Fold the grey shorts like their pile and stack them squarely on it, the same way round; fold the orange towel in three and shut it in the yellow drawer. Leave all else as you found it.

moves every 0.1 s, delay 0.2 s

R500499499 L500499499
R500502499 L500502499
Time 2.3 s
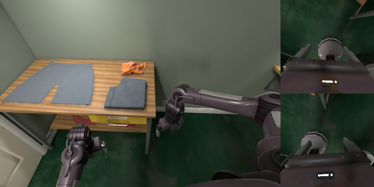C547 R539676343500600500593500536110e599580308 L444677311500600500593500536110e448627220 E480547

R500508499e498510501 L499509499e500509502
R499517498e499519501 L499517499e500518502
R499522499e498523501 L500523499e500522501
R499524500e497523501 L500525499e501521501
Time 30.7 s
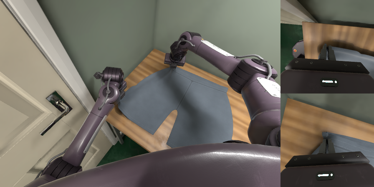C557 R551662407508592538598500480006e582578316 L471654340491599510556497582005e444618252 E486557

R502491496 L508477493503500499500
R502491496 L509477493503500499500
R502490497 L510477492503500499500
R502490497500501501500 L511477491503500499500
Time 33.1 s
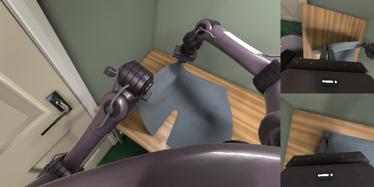C557 R558646401503592539596508475006e596574311 L499613322500593538554468578004e445618254 E486557

L500499498501500500500
hold
hold
hold
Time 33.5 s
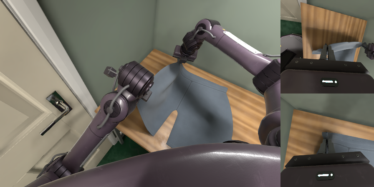C557 R558646401503592539596508475006e596574310 L499613322500592538554468578004e445618254 E486557

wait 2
L499499498
B499499500
B494495500
B486487500
B476478500
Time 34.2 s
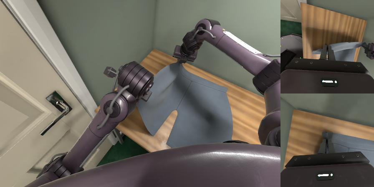C557 R558646401503592539596507475006e596573310 L499613322500592538554468578004e445618254 E486557

B467471500
B460465500
B456461500
B454459501
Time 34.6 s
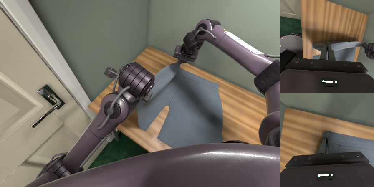C557 R559646400503592539596507475006e598573309 L500613321500592538554468578004e446618253 E486557

B455460501
B457462500
B461465500
B467471500
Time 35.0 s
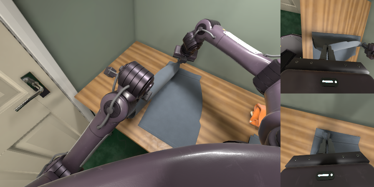C557 R558646401503592539596508475006e593574313 L499613322499592539554468578004e442618256 E486557

B475478500
B484485500
B493493500
hold
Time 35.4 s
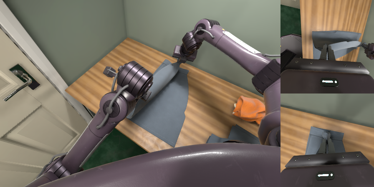C557 R557646401503592539596508475006e594574312 L498613323499592539554468578004e443618255 E486557

hold
hold
hold
hold
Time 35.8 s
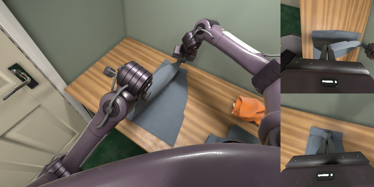C557 R558646401503592539597507475006e596574310 L499613322500592538554468578004e446618253 E486557

hold
hold
hold
hold
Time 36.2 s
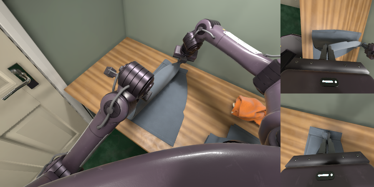C557 R558646401503592539596508475006e596574311 L499613322500592539554468578004e445618254 E486557

hold
hold
hold
hold
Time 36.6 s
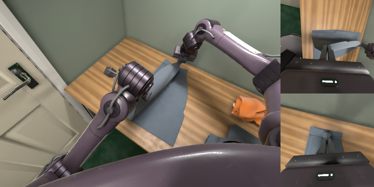C557 R558646401503592539596507475006e596574310 L499613322500592538554468578004e445618254 E486557

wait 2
R499499499 L499499499
R498499500 L498499500 B498499500
R496498501 L496499501 B497498500
R495498502 L495499501 B496497500
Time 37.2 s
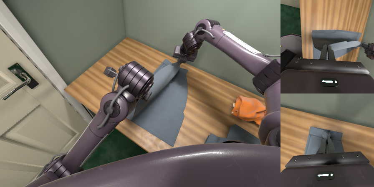C557 R558646401503592539596507475006e596574311 L499613322500592538554468578004e445618254 E486557

R495498503 L494499503 B494496500
R494499504 L493499504 B493495500
R493499504 L493499504 B492494500
R491498505 L491499505 B492494500
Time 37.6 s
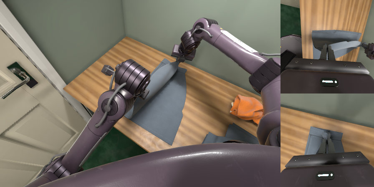C557 R556646403503592539596507475006e594574312 L497613324500592538554468578004e445618254 E486557

R490498507 L490499507 B491493500
R489498508 L489499507 B490493500
R489499508 L489499507 B488492500
R489499507 L489499507 B488492500
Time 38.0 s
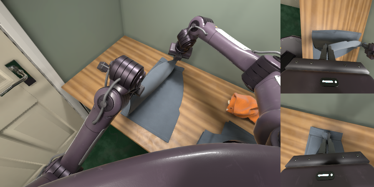C557 R552645406503592539596507475006e589574315 L493613328500592538554468578004e444618254 E486557

R488498507 L488499508 B488491500
R488498509 L487499509 B487491500
R487499510 L487499510 B487491500
R487499509 L487499509 B487491500
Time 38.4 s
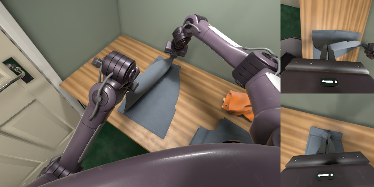C557 R547646410503592539596507475006e583574318 L488613332500592539554468578004e444618254 E486557

R487498509 L487499509 B487490500
R488498508 L487499509 B487490500
R488498508 L487499509 B487491500
R488499508 L488499508 B487491500
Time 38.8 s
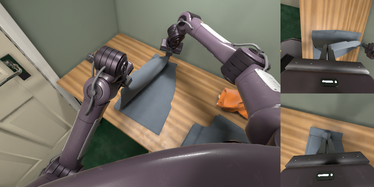C557 R543646414503592539596507475006e576573321 L483613336500592538554468578004e446618254 E486557

R487498508 L488499508 B488492500
R488498507 L488499508 B489492500
R489499507 L489499507 B489492500
R490498507 L490498506 B490493500
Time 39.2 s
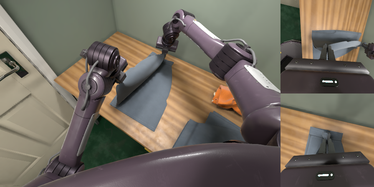C557 R537646419503592539596508475006e567571323 L478613340500592538554468578004e446617255 E486557

R492498505 L492498506 B491494500
R492497504 L491499505 B492494500
R493499502 L492500504 B493495500
R495498502 L494499503 B494496500
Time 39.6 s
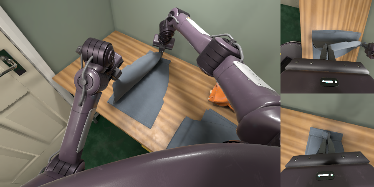C557 R532646423503592539596507475006e556568325 L473613344500592538554468578004e446617256 E486557

R496498500 L494499502 B495496500
R496498498 L495499501 B496497500
R498499497 L498499500
L499499499 B499499500
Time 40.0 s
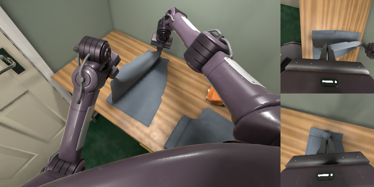C557 R530646425503592539596508475006e546565325 L471613346500592539554468578004e447616256 E486557

hold
hold
hold
hold
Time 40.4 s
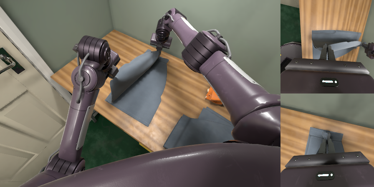C557 R530646426503592539596507475006e545564325 L471613346500592539554468578004e447616256 E486557

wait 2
R500498495
hold
R500497496501500501500 L502500497
R501498496502501503500e511506500 L508501491501499501500
R502500494502501504500e521510500 L513503487502499502500
R502501493502501505500e521513498 L514504486503499502500
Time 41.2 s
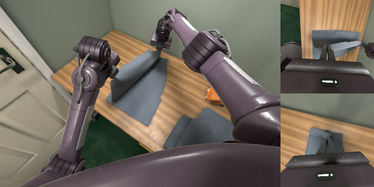C557 R530646426502592540596508475006e545564325 L471613346500592539554468578004e447616256 E486557

R501500494502501506500e519511498 L514505487503499502500
R501501495502501506500e514509498 L514506488502499502500
R501501496502501506500e510509498 L513507488502499502500
R500501497502501506500 L512508488502499502500
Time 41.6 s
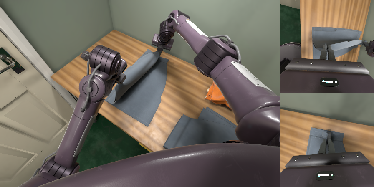C557 R530647425496591542595516473006e556569325 L477615341496591542554467578004e441617254 E486557

R501501497502501505495 L513509488502499502500
R501501497502501505500 L513509489502499502500
R501502497502502506500 L512509490502499502500
R501503497502502506500 L511510490501499503500
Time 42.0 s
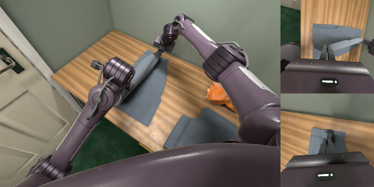C557 R531648425489589544593525472006e563573323 L484619336491589545553466578004e436617254 E486557

R501503498502502506500 L511512490500499505500
R502504498502502505500 L511514491500498506500
R502504497502501505500 L511515491500498506500
R502504497502501506500 L510516492500499506500
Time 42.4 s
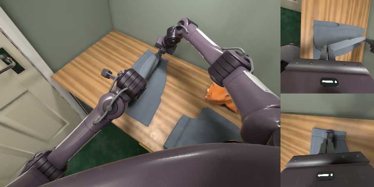C557 R531650425483587547589534470004e568577321 L489624333485588546554468578004e433615257 E486557

R502504498502502506500 L510517492500499505500
R501505498502502505500 L509517492500499505500
R501504498502502505500 L508518493500499506500
R502504498502502506500 L508517493500498506500
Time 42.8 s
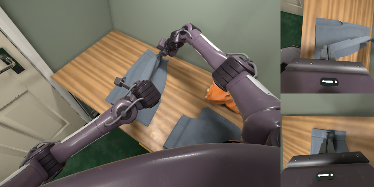C557 R532652424477584549586542469004e572580319 L494632330476586546555473579004e432612262 E486557

R502503498502502506500 L508516493500498505500
R501504497502502505500 L508516494500499505500
R500503498502502506500 L507516494500500506500
R501504498502501506500 L506516494500500506500
